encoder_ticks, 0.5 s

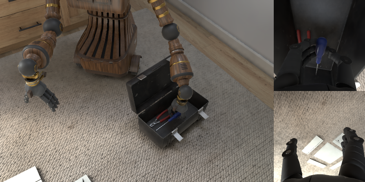R joints 42 -11 59 -9 -102 -84, 669 -127 364, 0 0 -100, 0 100 0, 126, tips 0 -75 145, 23 74 147, 0 74 147, -23 74 147. L joints 8 31 49 39 -70 -151, 384 526 87, -9 -11 -99, 60 79 -14, 20, tips 0 22 144, 23 -13 146, 0 -15 146, -23 -12 146. Torso joints 276. Camera 1433 487 1416, -66 -13 -74, -20 98 1
2529,1919,2720,1950,892,1090,126,0,-75,145,23,74,147,0,74,147,-23,74,147,2136,2403,2603,2494,1252,328,20,0,22,144,23,-13,146,0,-15,146,-23,-12,146,276

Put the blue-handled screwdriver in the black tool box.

2530,1919,2720,1950,892,1090,126,0,-75,145,23,74,147,0,74,147,-23,74,147,2212,2362,2423,2447,1383,268,5,0,7,139,23,-4,143,0,-6,143,-23,-3,142,276
